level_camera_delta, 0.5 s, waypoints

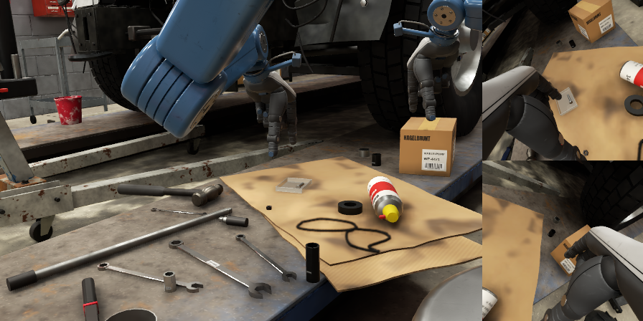R 458 190 1220, 0 100 0, 8 0 100, 97, tips 21 -16 175, 22 143 178, 9 62 106, -14 57 94, -30 55 85. L 95 249 1171, 5 100 -3, -42 -1 -91, 88, tips 22 9 177, 21 -137 179, 9 -62 106, -14 -57 94, -31 -55 85. Camera 426, -1 24 97, 100 5 0

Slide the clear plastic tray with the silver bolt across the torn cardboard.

R500500500500500500501t500500500i500505498m500500500r500500500l500499501 L515497541502500499501t500500500i500495499m500500500r501500501l500500500
